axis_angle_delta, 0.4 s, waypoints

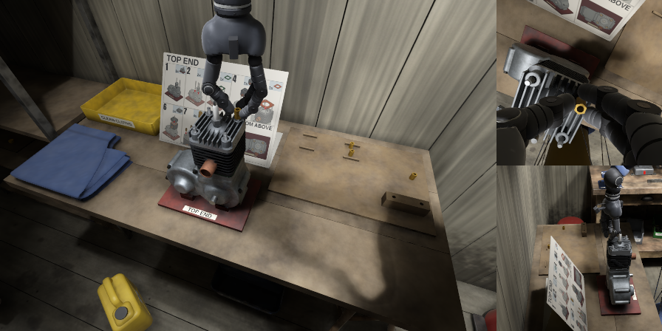R 568 136 305, 0 0 -100, 23 -97 0, 5, tips 0 -16 176, 15 7 178, -15 15 179. Base. Camera 132 15 605, 66 14 -74, 21 -98 0

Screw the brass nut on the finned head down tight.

position: 0.0 -0.5 -0.1; rotation: 0.00 0.01 -1.00 43.7; gripper: 0.0; thumb: 0.0 1.7 -0.7; index: 0.0 -0.8 -0.5; middle: 0.0 -1.4 -0.6
base: 0.0 0.0 0.0
